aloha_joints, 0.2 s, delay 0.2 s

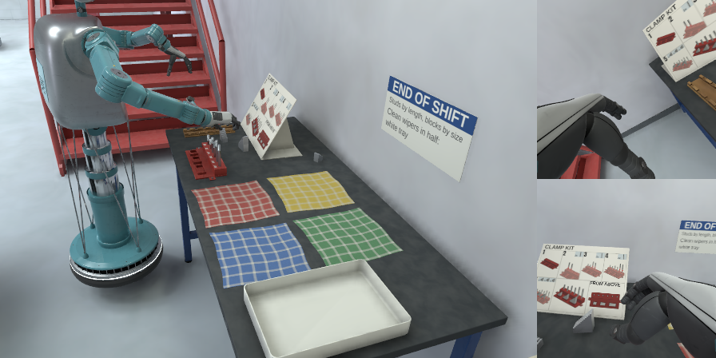R joints -57 74 31 102 -10 0 132, 425 -496 173, 48 48 -73, 83 -52 20, 40, tips 15 19 124, 21 75 125, 5 74 126. L joints 70 31 -69 118 38 -97 73, 473 98 249, 0 0 -100, -100 0 0, 96, tips 15 12 123, 21 -106 124, 4 -106 125. Torso joints 396. Base. Camera -324 -1927 834, 49 72 -49, 84 -55 2
[1.217, 0.547, -1.202, 2.051, 0.669, -1.695, 1.268, 1.00, 0.015, 0.012, 0.123, 0.021, -0.106, 0.124, 0.004, -0.106, 0.125, -0.999, 1.295, 0.548, 1.781, -0.176, 0.006, 2.301, 0.41, 0.015, 0.019, 0.124, 0.021, 0.075, 0.125, 0.005, 0.074, 0.126, 0.396, 0.000, 0.000, 0.000]

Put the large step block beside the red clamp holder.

[1.218, 0.545, -1.201, 2.055, 0.669, -1.700, 1.270, 1.00, 0.015, 0.012, 0.123, 0.021, -0.106, 0.124, 0.004, -0.106, 0.125, -0.921, 1.385, 0.522, 1.799, 0.631, -0.162, 1.442, 0.44, 0.015, 0.019, 0.124, 0.021, 0.076, 0.125, 0.005, 0.076, 0.126, 0.395, 0.000, 0.000, 0.000]
